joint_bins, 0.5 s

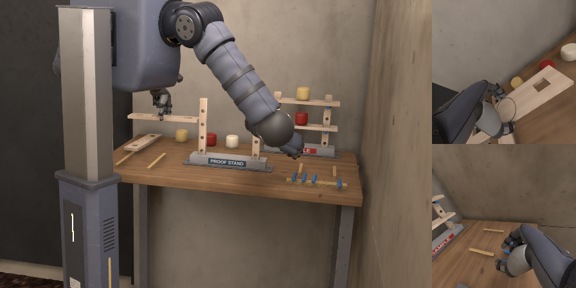R joints 8 44 -43 108 -20 -65 142, 530 -268 107, 66 31 -69, 43 -90 1, 14, tips 15 26 125, 16 67 126, 6 43 75, -10 40 66, -22 39 59. L joints 29 52 -45 104 22 -73 68, 541 330 133, 0 0 -100, -91 -42 0, 52, tips 16 -13 124, 23 -80 125, 6 -80 125, -10 -43 56, -22 -42 51. Torso joints 827. Base. Camera -997 -1102 585, 77 58 -26, 61 -79 3

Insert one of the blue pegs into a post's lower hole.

134 155 136 112 172 145 105 16 128 130 128 128 129 128 128 128 128 128 128 128 128 128 128 128 128 128 128 128 128 128 100 127 128 128 128 128 128 128 128 128 128 128 128 128 128 128 128 128 128 128
